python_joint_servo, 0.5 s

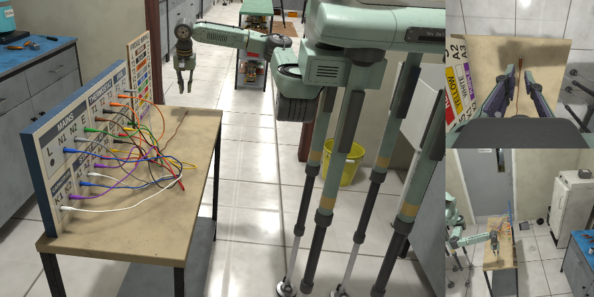R joints 88 102 -82 93 95 -97 94, 636 -373 901, 1 -14 -99, -100 -4 0, 18. Torso joints 595. Base. Camera 364 1019 1410, 6 -87 -49, -99 -10 4
arm.servo_j([1.527, 1.780, -1.436, 1.621, 1.652, -1.700, 1.638])
arm.gripper.move(0.018)
torso.move(0.595)
base.move(0.000, 0.000, 0.000)

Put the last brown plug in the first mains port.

arm.servo_j([1.531, 1.758, -1.455, 1.626, 1.628, -1.687, 1.672])
